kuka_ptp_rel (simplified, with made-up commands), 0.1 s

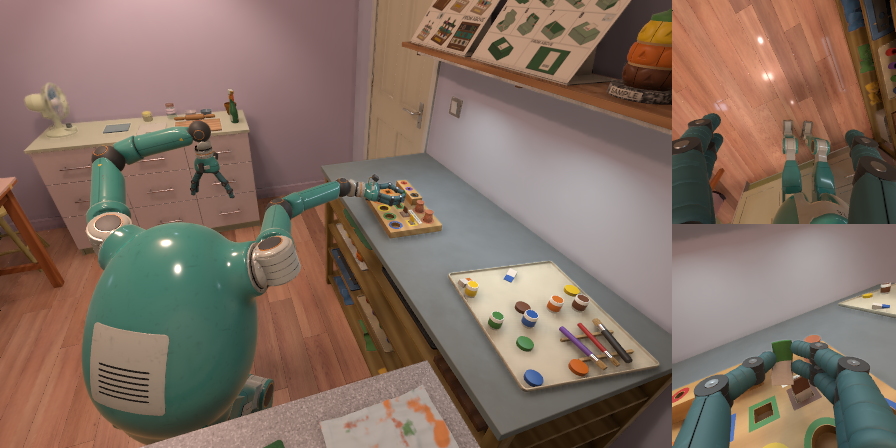R joints 113 -1 99 64 20 39 7, 685 -530 118, 19 -97 -12, -96 -16 -22, 15, tips 0 -17 145, 12 15 146, -12 15 146. L joints 126 68 -71 102 -71 100 -26, 494 164 149, 0 0 -100, 0 -100 0, 126, tips 0 75 145, 12 -74 147, -12 -74 147. Torso joints 361. Base. Camera -542 -510 796, 81 16 -56, 20 -98 1

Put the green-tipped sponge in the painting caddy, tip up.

R: PTP_REL {A1 -0.25, A2 -0.01, A3 0.28, A4 -0.32, A5 -0.95, A6 -1.64, A7 -2.52}
R: GRIP(14.1)
